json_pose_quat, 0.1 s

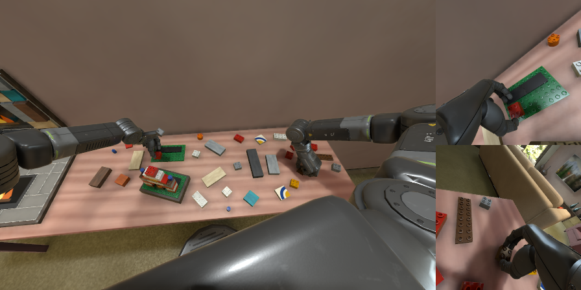R 235 -504 23, 0 0 -100, -90 -43 0, 26, tips 15 25 124, 24 66 125, 6 67 124, -11 42 57, -22 42 51. L 548 111 43, -23 5 -97, -93 27 23, 43, tips 15 -18 124, 24 -75 125, 7 -75 125, -10 -40 66, -21 -40 59. Base. Head -20 54. Camera 62 -28 664, 55 -20 -81, -34 -94 0
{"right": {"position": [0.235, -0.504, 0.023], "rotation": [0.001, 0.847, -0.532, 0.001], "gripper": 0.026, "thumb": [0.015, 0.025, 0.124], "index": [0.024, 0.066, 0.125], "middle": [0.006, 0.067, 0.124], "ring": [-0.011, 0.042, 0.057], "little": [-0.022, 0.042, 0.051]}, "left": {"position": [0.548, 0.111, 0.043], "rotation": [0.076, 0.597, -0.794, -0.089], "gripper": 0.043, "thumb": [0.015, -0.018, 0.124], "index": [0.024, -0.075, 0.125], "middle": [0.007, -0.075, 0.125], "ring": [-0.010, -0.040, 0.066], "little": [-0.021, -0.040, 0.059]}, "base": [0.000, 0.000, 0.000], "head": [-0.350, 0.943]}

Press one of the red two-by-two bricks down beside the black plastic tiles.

{"right": {"position": [0.235, -0.504, 0.024], "gripper": 0.012, "thumb": [0.017, 0.046, 0.118], "index": [0.023, 0.055, 0.122], "middle": [0.006, 0.058, 0.122], "ring": [-0.011, 0.042, 0.056], "little": [-0.021, 0.041, 0.052]}, "left": {"position": [0.543, 0.111, 0.047], "rotation": [0.022, 0.594, -0.804, -0.028], "gripper": 0.042, "thumb": [0.015, -0.017, 0.124]}}
